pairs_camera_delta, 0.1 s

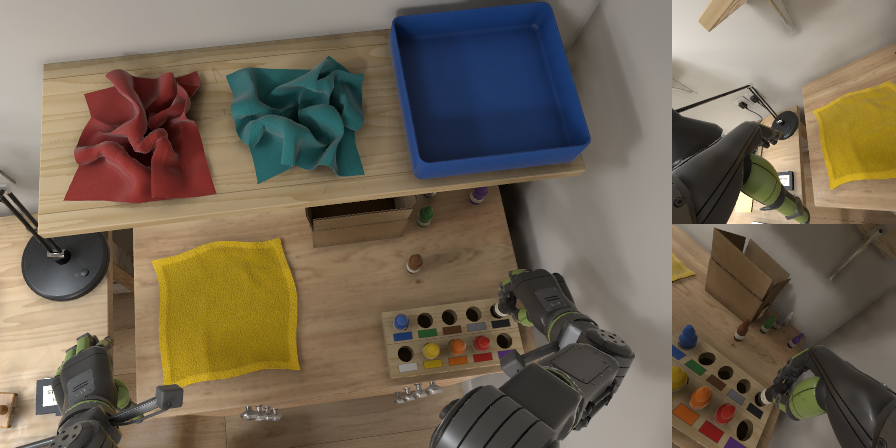R 285 130 949, -4 27 96, -21 -94 26, 8, tips 15 36 124, 25 58 125, 6 60 125, -10 43 56, -22 42 51. L -308 221 836, -1 32 95, 50 82 -27, 96, tips 15 12 123, 21 -106 124, 4 -106 125, -13 -107 122, -28 -104 102. Base. Camera 1044, 1 -32 -95

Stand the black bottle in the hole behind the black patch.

R: position x=-1 y=+0 z=+3 rotation rx=-0.2 ry=+0.2 rz=+0.0 grip=-8 thumb thumb_x=+2 thumb_y=+15 thumb_z=-5 index index_x=-2 index_y=-9 index_z=-3 middle middle_x=+0 middle_y=-7 middle_z=-3 ring ring_x=+0 ring_y=+0 ring_z=-1 little little_x=+0 little_y=+0 little_z=+0 | L: position x=+0 y=+0 z=+0 rotation rx=+0.1 ry=+0.0 rz=+0.0
